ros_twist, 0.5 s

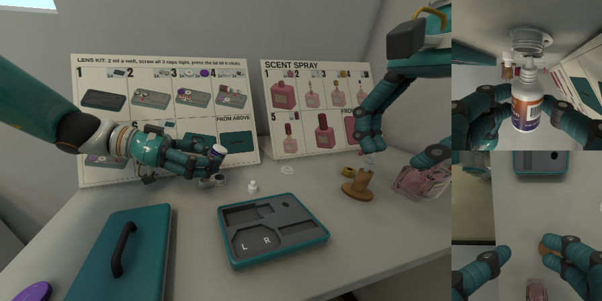R 313 -289 131, -1 0 -100, 100 6 -1, 32, tips 0 -25 145, 12 24 147, -12 24 147. L 466 -63 65, -13 -95 -27, 99 -14 0, 26, tips 0 22 145, 12 -21 146, -12 -21 146. Base. Head -14 26. Camera 194 -23 216, 87 -22 -44, -25 -97 0

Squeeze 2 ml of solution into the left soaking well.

right_twist: {linear: {x: 0.000, y: 0.000, z: 0.000}, angular: {x: 0.00, y: 0.00, z: 0.00}}
right_gripper: {position: 0.032}
right_thumb: {thumb_x: 0.000, thumb_y: 0.000, thumb_z: 0.000}
right_index: {index_x: 0.000, index_y: 0.000, index_z: 0.000}
right_middle: {middle_x: 0.000, middle_y: 0.000, middle_z: 0.000}
left_twist: {linear: {x: -0.004, y: 0.001, z: 0.001}, angular: {x: 0.00, y: 0.00, z: 0.00}}
left_gripper: {position: 0.011}
left_thumb: {thumb_x: 0.000, thumb_y: 0.000, thumb_z: 0.000}
left_index: {index_x: 0.000, index_y: 0.000, index_z: 0.000}
left_middle: {middle_x: 0.000, middle_y: 0.000, middle_z: 0.000}
cmd_vel: {linear: {x: 0.000, y: 0.000}, angular: {z: 0.000}}
head: {pan: 0.00, tilt: 0.00}
